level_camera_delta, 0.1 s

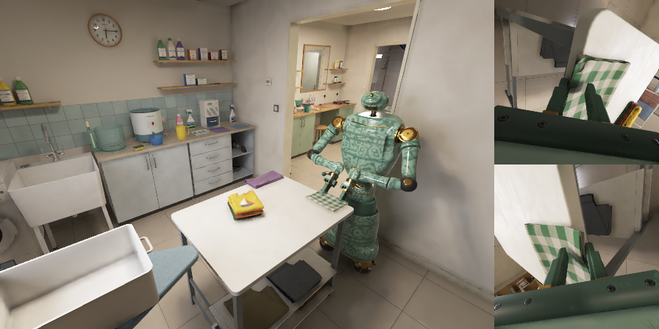R 529 830 1397, -53 74 -42, 58 67 47, 28. L 611 828 1292, -53 74 -41, -57 -67 -47, 28. Base. Camera 1637, -1 40 92, 100 2 0

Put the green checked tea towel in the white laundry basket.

R502495501500500500493 L502496501500500500493 B500500500
